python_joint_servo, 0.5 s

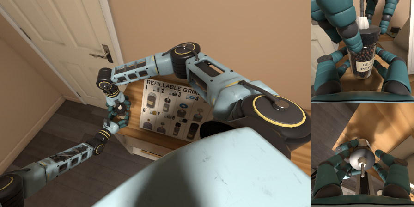R joints 78 23 -100 81 -99 75 -19, 496 -76 992, 0 -1 -100, -17 -98 1, 56, tips 18 -36 131, 19 36 131, -19 36 131, -19 -36 131. L joints 56 17 -120 65 79 37 83, 496 -75 929, 48 -86 -17, -88 -48 0, 49, tips 18 32 130, 19 -34 131, -19 -34 131, -19 32 131. Torso joints 869. Base. Head -35 57. Camera 111 -40 1556, 45 -31 -84, -57 -82 0
right.servo_j([1.363, 0.395, -1.737, 1.418, -1.731, 1.306, -0.334])
right.gripper.move(0.056)
right.move_thumb(0.018, -0.036, 0.131)
right.move_index(0.019, 0.036, 0.131)
right.move_middle(-0.019, 0.036, 0.131)
right.move_ring(-0.019, -0.036, 0.131)
left.servo_j([0.984, 0.289, -2.099, 1.141, 1.376, 0.645, 1.443])
left.gripper.move(0.049)
left.move_thumb(0.018, 0.032, 0.130)
left.move_index(0.019, -0.034, 0.131)
left.move_middle(-0.019, -0.034, 0.131)
left.move_ring(-0.019, 0.032, 0.131)
torso.move(0.869)
base.move(0.000, 0.000, 0.000)
head.move(-0.605, 0.992)

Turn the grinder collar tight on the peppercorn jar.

right.servo_j([1.390, 0.395, -1.771, 1.419, -1.699, 1.285, -1.545])
right.move_thumb(0.019, -0.037, 0.131)
right.move_ring(-0.019, -0.036, 0.132)
left.servo_j([0.980, 0.282, -2.103, 1.129, 1.369, 0.653, 1.454])
left.gripper.move(0.034)
left.move_thumb(0.018, -0.001, 0.119)
left.move_index(0.020, 0.017, 0.104)
left.move_middle(-0.018, 0.018, 0.104)
left.move_ring(-0.018, -0.017, 0.105)
head.move(-0.603, 0.991)
